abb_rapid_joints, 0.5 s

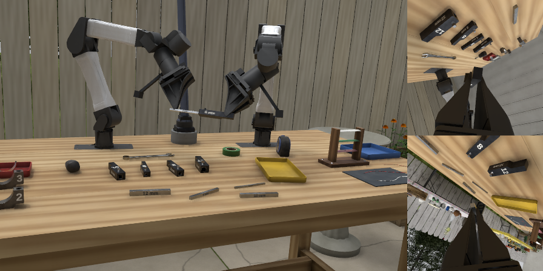R joints 57 -23 121 39 114 -20, 287 -99 182, 68 31 -67, -72 47 -51, 5. L joints 25 9 93 54 42 -100, 391 39 178, -6 -79 -61, 71 -47 53, 12. Camera 1465 -336 360, -94 27 -21, 26 96 5
T_ROB_R: MoveAbsJ [57.4,-22.9,120.9,38.8,113.8,-20.1], vmax, fine, tool0;
T_ROB_R: g_MoveTo 4.8;
T_ROB_L: MoveAbsJ [25.0,8.8,92.6,54.3,42.3,-100.5], vmax, fine, tool0;
T_ROB_L: g_MoveTo 11.7;

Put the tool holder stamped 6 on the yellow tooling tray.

T_ROB_R: MoveAbsJ [57.4,-21.4,119.8,38.5,113.9,-20.1], vmax, fine, tool0;
T_ROB_R: g_MoveTo 0.0;
T_ROB_L: MoveAbsJ [25.0,8.8,92.6,54.3,42.2,-100.5], vmax, fine, tool0;
T_ROB_L: g_MoveTo 1.7;
